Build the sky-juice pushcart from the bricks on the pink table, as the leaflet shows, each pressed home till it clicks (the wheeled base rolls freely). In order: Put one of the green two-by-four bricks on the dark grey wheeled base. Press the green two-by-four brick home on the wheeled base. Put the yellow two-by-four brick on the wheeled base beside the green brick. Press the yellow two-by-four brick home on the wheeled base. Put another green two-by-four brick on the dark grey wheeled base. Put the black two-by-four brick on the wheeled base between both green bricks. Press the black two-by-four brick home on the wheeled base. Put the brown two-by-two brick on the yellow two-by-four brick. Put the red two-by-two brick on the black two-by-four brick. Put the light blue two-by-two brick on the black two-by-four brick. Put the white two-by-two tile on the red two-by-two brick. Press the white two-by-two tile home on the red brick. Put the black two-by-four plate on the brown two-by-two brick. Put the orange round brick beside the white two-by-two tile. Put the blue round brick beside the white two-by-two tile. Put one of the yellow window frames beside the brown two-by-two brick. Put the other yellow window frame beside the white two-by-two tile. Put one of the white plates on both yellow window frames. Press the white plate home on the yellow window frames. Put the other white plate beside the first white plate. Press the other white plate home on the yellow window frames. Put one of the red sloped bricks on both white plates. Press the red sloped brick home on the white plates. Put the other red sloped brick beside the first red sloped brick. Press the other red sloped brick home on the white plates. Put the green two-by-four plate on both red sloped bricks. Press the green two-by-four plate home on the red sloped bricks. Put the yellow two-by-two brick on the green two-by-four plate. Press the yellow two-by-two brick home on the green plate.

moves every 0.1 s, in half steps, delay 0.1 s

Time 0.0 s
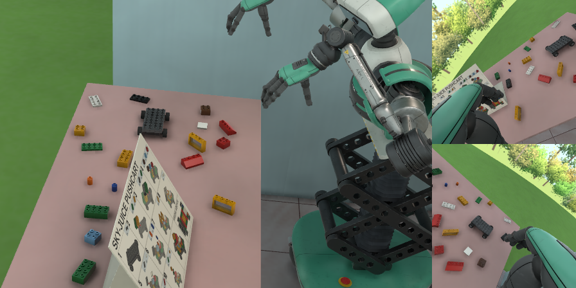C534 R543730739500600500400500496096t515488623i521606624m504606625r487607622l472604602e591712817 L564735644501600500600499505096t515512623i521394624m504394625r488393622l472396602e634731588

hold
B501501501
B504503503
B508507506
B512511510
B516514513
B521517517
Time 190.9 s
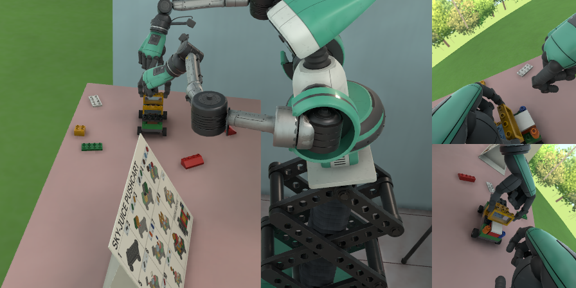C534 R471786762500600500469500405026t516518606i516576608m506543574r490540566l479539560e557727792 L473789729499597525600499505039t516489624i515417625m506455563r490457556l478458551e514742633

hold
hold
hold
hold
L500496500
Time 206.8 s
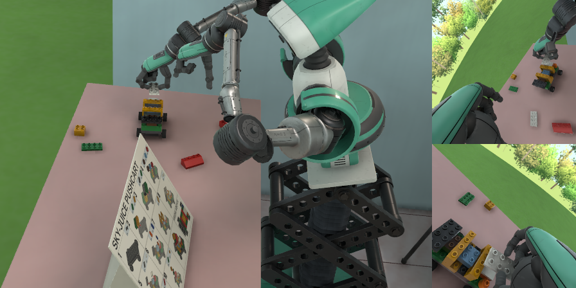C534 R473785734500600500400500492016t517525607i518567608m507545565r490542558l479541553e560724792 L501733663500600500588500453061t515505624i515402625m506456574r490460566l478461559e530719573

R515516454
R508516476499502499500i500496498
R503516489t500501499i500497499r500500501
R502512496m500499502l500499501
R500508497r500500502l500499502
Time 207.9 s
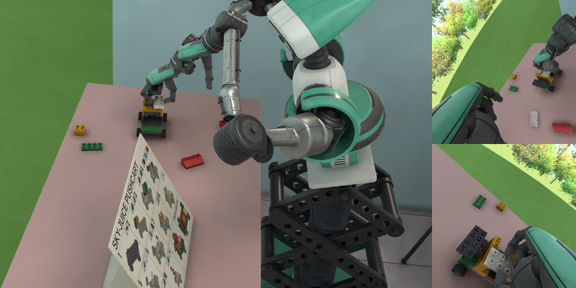C534 R476790723501600498400501496015t517525607i517567608m507544567r490542560l478540554e555723789 L501733663500600500588500453061t515505624i515402625m506456574r490460566l478461559e530719573

R496502498497504500500
R497504500
R500504500
hold
hold
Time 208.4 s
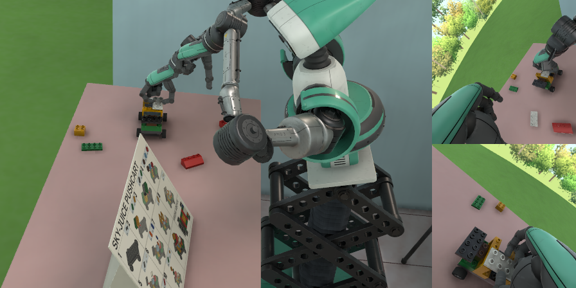C534 R476791722501600496400501498016t517525607i517567608m507544567r490542560l478540554e554723789 L501733663500600500588500453061t515505624i515402625m506456574r490460566l478461559e530719573

hold
hold
Ri500499499
R501498501t500499500i500499500
Ri500501500
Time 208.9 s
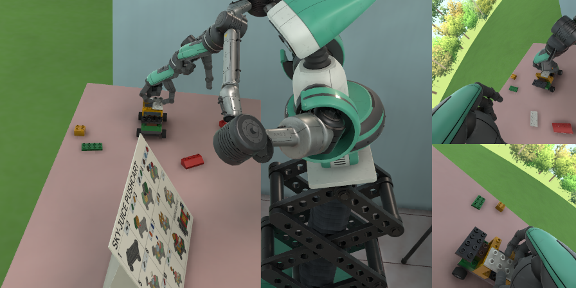C534 R476791722501600496400501498016t517525607i517567608m507544567r490542560l478540554e554723789 L501733663500600500588500453061t515505624i515402625m506456574r490460566l478461559e530719573

R500498500t500498500i500502500
Rt500497500i500503500
R500498500t499494500i499507500m500500502r500500502l500500502
R500492500t498490503i498511502m500500505r500498503l501499503
R500482500t497487511i498515511m500500505r500498503
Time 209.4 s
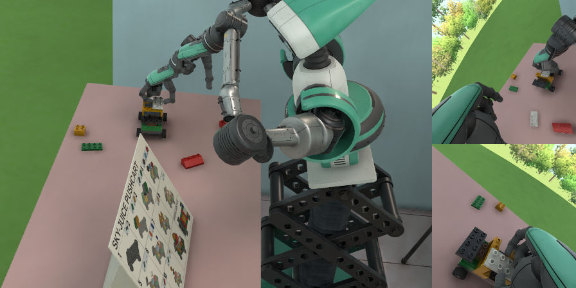C534 R476791722501600496400501498021t517521607i517571608m507544567r490542560l478540555e554723789 L501733663500600500588500453061t515505624i515402625m506456574r490460566l478461559e530719573

R500464500t499487515i499513517m500500504r500499503l501499503
R504454499500500497500t501488513i500512513m500500503l500500502
R521462500503500486500t502493506r500500502
R541476498506500473500i500504501l500500501e499478493
R551486497506498465500t501498501r500500501e495474488
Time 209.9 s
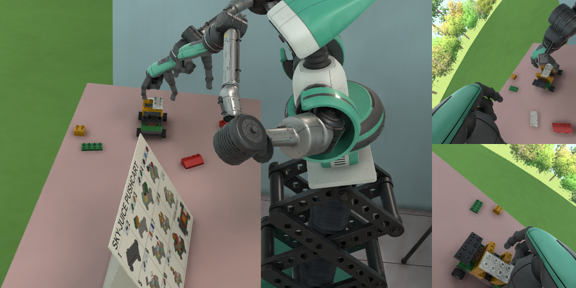C534 R477783722504600496400504499051t516502624i515592625m507544574r490540565l479539559e555721789 L501733663500600500588500453061t515505624i515402625m506456574r490460566l478461559e530719573

R548486497506498465500
R533492497504500478500t498499500
hold
R504500502500500497500
R501500501
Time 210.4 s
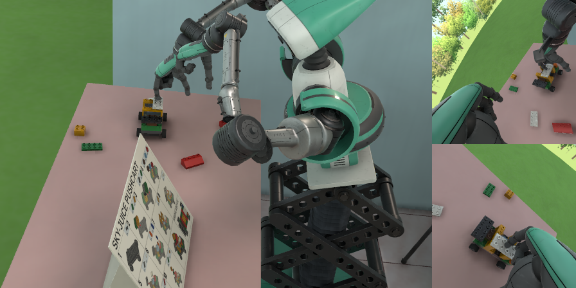C534 R487780722525597500403525499053t516500624i515594625m507544574r490540566l479539560e554717787 L501733663500600500588500453061t515505624i515402625m506456574r490460566l478461559e530720573

R500500500
R500504500
R500508500
R501518501501498499500
R503526500
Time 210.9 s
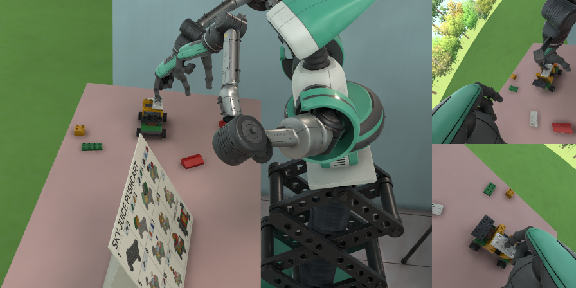C534 R487781722526597500403526498053t515500624i515594625m507544574r490540566l479539560e554717787 L501733663500600500588500453061t515505624i515402625m506456574r490460566l478461559e530720573

R504532502
R508536500500500500500
R510538502
R508538503
R507538505
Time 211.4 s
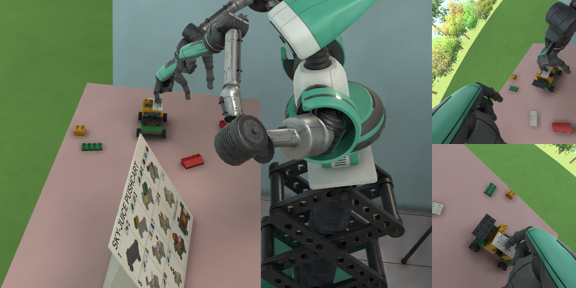C534 R487784721521598500402521497053t515500624i514592625m507544574r490540566l479539560e555719788 L502733662500600500588500453061t515505624i515402625m506456574r490460566l478461559e530720573

hold
R507528505i502502500
R504512504i502503500
R500496506i502503501
R497480503e493482490
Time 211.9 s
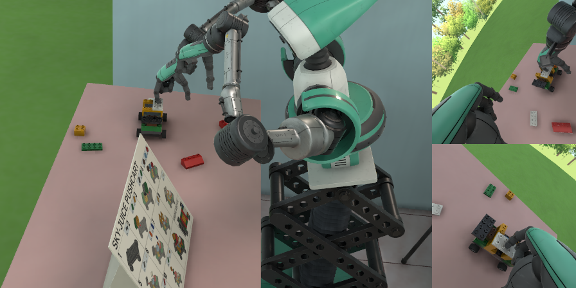C534 R488784722521598500402521497053t515500624i515593625m507544574r490540566l479539560e555719788 L501733662500600500588500453061t515505624i515402625m506456574r490460566l478461559e530720573

R499476501
R500480500i500499500
Ri499498500
hold
hold
